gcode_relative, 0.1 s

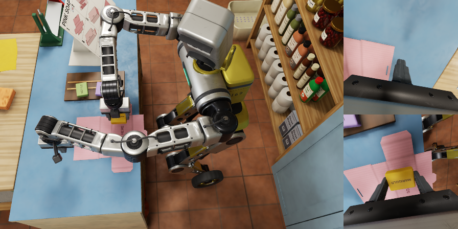R 391 6 64, 0 0 -100, -98 17 0, 63. L 620 102 73, 6 -1 -100, 98 -17 6, 0. Base. Camera 340 567 1121, -14 -44 -89, -97 24 3

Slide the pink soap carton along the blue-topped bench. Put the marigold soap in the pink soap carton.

T1 G91 G1 X0.0 Y0.0 Z0.0 A0.0 B0.0 C0.0 S55.5
T2 G91 G1 X0.4 Y-0.1 Z0.1
